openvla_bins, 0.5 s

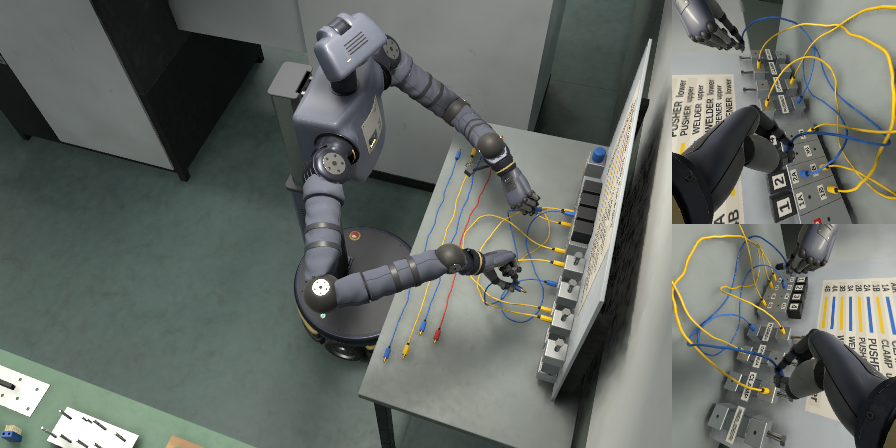R 450 152 1642, 64 72 28, 61 -69 39, 2, tips 15 34 124, 16 58 126, 7 45 62, -10 43 56, -22 42 51. L 558 -45 1825, 78 41 47, 11 -83 55, 1, tips 16 -35 124, 16 -58 126, 7 -45 64, -10 -43 57, -22 -42 52. Base. Camera 1689, -11 -56 -82

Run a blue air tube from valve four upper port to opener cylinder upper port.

176 126 157 124 101 87 0 129 127 129 128 130 128 128 128 128 128 128 128 128 128 128 153 178 124 133 155 164 0 128 127 128 128 129 127 128 128 128 128 128 128 129 128 127 128 128 128
